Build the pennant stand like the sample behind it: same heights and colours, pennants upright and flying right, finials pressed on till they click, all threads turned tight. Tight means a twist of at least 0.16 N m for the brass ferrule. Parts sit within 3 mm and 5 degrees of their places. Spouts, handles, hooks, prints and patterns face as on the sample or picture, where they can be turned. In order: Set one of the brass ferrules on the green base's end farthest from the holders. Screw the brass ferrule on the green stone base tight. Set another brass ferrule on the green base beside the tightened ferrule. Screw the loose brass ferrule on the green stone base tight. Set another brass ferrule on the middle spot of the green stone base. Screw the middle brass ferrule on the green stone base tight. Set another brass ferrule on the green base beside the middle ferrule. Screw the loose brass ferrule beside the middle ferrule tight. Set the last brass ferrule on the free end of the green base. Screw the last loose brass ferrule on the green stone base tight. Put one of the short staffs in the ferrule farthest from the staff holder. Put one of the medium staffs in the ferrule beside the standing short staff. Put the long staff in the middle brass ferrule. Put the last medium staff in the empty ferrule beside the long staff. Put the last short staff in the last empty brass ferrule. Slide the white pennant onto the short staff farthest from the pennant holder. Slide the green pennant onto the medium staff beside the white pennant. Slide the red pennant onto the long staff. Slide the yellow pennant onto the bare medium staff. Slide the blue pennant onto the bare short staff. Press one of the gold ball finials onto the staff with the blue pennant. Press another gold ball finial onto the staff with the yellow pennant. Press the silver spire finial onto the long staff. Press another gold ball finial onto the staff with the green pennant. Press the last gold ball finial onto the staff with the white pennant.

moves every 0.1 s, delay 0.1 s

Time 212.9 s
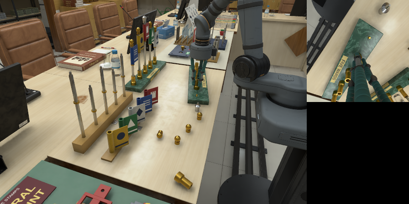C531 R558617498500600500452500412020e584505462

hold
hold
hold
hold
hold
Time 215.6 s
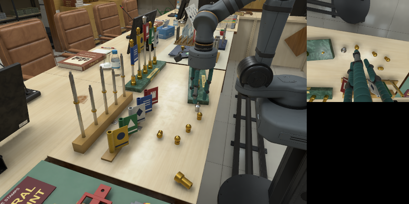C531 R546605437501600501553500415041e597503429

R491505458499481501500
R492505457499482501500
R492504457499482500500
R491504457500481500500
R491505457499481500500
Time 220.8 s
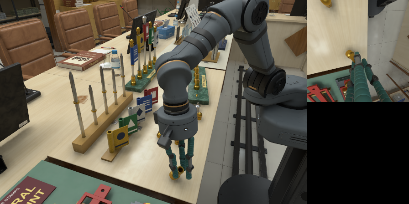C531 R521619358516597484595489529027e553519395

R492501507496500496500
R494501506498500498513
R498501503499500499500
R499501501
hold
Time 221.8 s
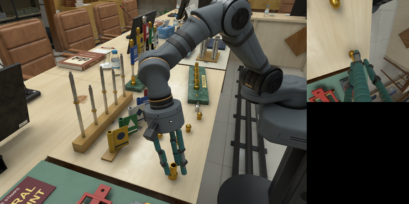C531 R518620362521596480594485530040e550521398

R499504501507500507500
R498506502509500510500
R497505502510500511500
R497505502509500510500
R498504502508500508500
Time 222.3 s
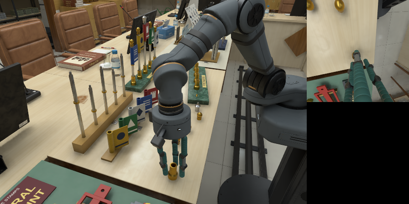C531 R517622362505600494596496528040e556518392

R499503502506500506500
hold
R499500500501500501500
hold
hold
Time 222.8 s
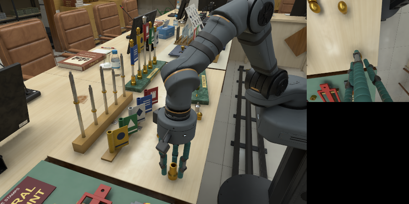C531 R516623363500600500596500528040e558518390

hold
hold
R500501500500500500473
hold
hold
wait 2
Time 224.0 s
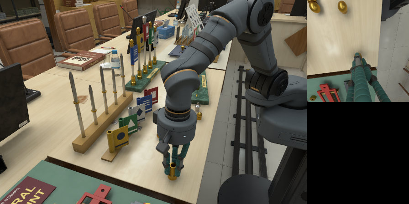C531 R517623363500600500596500528020e558518390

hold
R500500500
hold
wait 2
R500490500
R501480501500499500500
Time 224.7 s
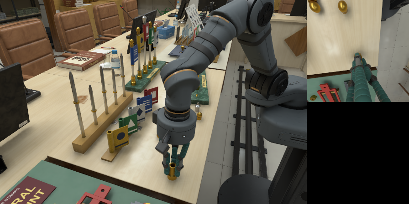C531 R516623363500600500596500528020e559517390

R503473508500497501500
R507472518500494500500
R511480534500488500500
R515491546500484499500
R517497552501482499500
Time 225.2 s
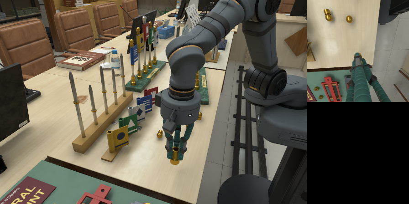C531 R519612371499600500593501538020e565511398

R517497553501482499500
R518497552501482499500
R518497552501482499500
R517497553501482499500
R517497553500482499500
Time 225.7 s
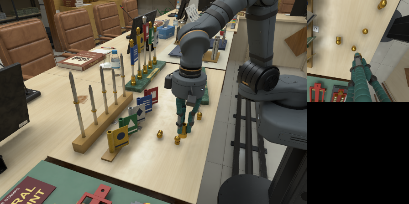C531 R529610401499600500573501569020e578504420

R517497553500482499500
R517497552501482499500
R518497551501482499500
R518497552501482499500
R517497553501481499500
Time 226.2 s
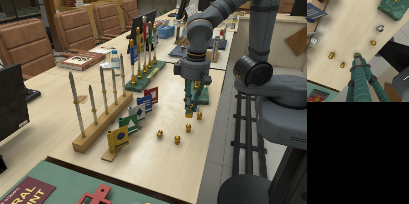C531 R539609429499600499546501589020e590503437

R517497553501481499500e518499529
R517497552501482500500
R518497552500482500500
R518497552500482499500
R516497552501482499500
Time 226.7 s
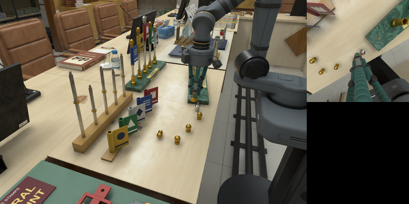C531 R548607454499600499517501599020e598503449

R515500548501482500500
R514503542501483500500
R509509527501486500500
R504513512501490500500
R501511502
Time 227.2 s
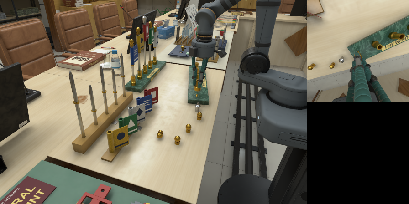C531 R555609477499600499486501599020e601503459

R500505500501498500500
hold
hold
hold
R499500499
R499502499
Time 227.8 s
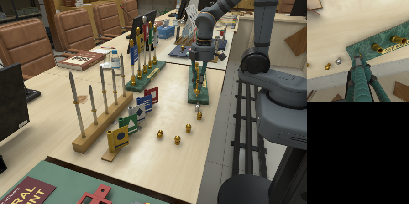C531 R555612478499600500481499598020e600503460

R500504500
R500504500499500499500
R500504500
R500505500
R500505500
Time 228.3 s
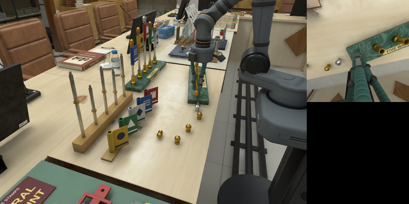C531 R555614478501600499481501598020e598503461

R500504500
R500505500
R500505500
R500504500
R500499500
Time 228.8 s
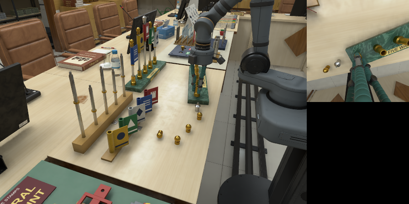C531 R555616478500600500481500598020e596503462

hold
hold
hold
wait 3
R500500500500500500510
R500500500500497500507
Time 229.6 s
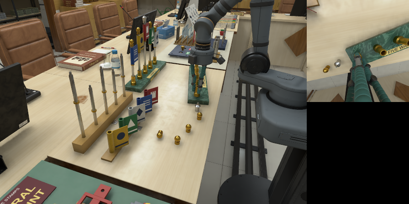C531 R555616478500600500481500598021e596503462

R500500500500493500500
R500500500500486500500
R500500500500480500500
R500500500500476500500
R500500500500477500489
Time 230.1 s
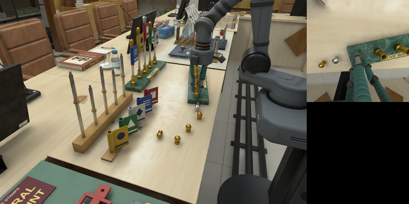C531 R555616478500600500455500589027e596503463

R500500500500488500500
R500500500500502500500
R500500500500517500500
R500500500500528500500
R500500500500540500494
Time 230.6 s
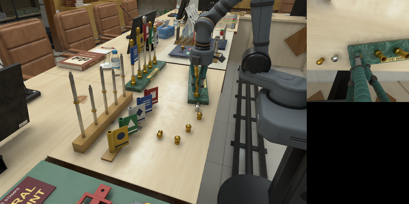C531 R555616478500600500465500594021e596503462

R500500500500549500500
R500500500500553500500
R500500500501553500500
R500500500501553500500
R500500500500554500500
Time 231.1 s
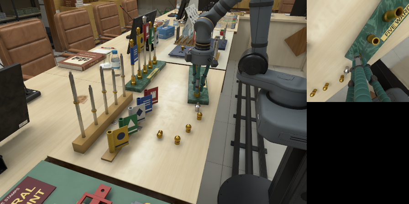C531 R555616478500600500547500588021e594503459

R500500500500554500500
R500500500501553500500
R500500500501553500500
R500500500501553500500
R500500500501554500500
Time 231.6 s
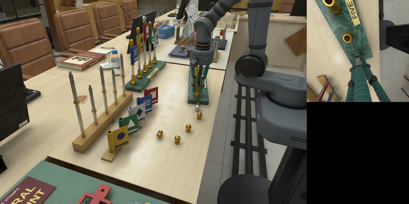C531 R555616478500600500600500509021e592503455

R500500500501554500500
R500500500501553500500
R500500500500553500500
R500500499500553500500
R500500499501554500500
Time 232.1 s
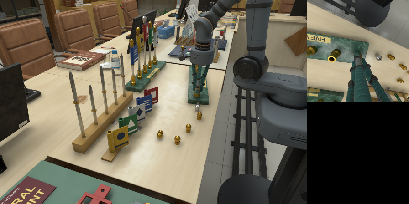C531 R555616478500600500554500416021e588503449

R500500499501554499500
R500500499500552499500
R500500500500545500500
R500500499500535500500
R500500499500519500500
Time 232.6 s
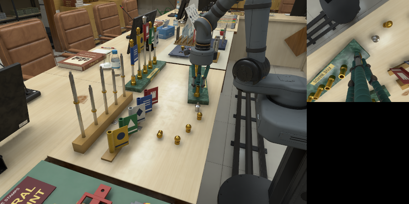C531 R555616478500600500471500404021e585504446

hold
R500500499500501500500
hold
hold
R500500500500497500510
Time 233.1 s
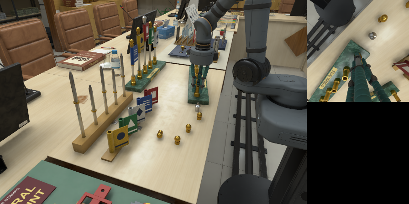C531 R555616478500600500466500406021e585504446

R500500499500492500506
R500500499500482500500
R500500500500471500500
R500500501500458500500
R500500501499449500500
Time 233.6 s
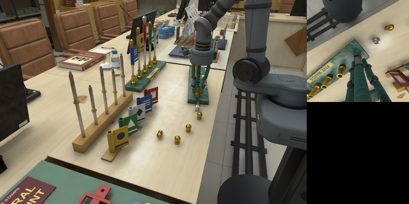C531 R555616478500600500508500400027e586503447

R500500501499445500500e508499511
R500500500499444500500
R501500500500444500500
R500500500499444500500
R500500500499444500500
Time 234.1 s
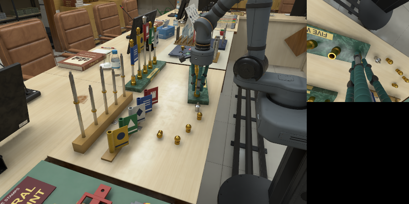C531 R555616478501600500589499455027e590503452

R500500501499444500500
R500500500499444501500
R500500500499444501500
R500500500499444500500
R500500500500444500500
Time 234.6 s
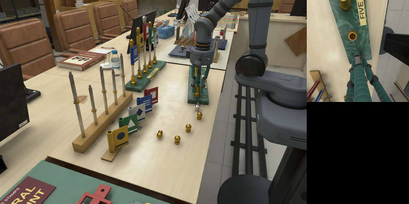C531 R555616478500600500584500555027e593503456

R500500500500444500500
R500500500499444500500
R499500501499444500500
R500500500499444500500
R500500500499444500500
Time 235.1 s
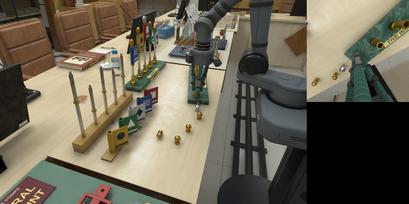C531 R555616478500600500495500600027e595503461

R500500500500445500500
R500500500500445500500
R500500500499444500500
R500500500499444500500
R500500500500444500500
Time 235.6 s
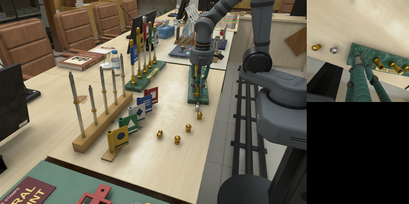C531 R555616478500600500417500556027e597504464

R500500500500444500500
R500500500500445500500
R500500501499453500500
R500500500499464500489
hold
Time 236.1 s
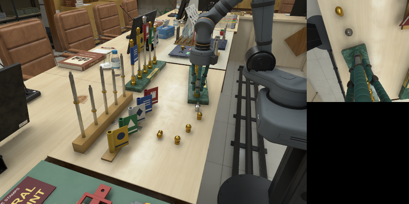C531 R555616478500600499408500460025e598504467

R500500500500500500500
R500500500500517500500
R500500500500530500500
R500500500501542500494
R500500500501551500500
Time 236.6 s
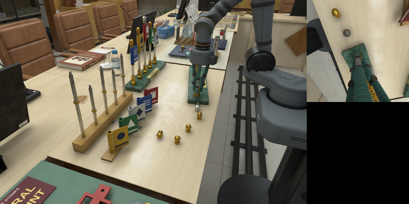C531 R555617478500600499401500487021e598504467

R500500500500555500500
R500500500500556500500
R500500500500556500500
R500500500500556500500
R500500500500556500500
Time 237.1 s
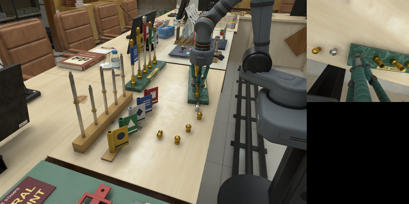C531 R555617478500600500445500583021e596504463

R500500500500556500500
R500500500501556500500
R500500500501557500500
R500500500500556500500
R500500500500556500500
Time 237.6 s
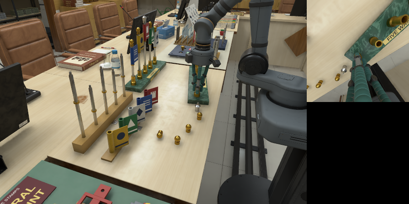C531 R555617478500600500544500590021e594503459

R500500500501556500500
R500499500501556500500
R500499500500556500500
R500499500500556500500
R500500500501556500500
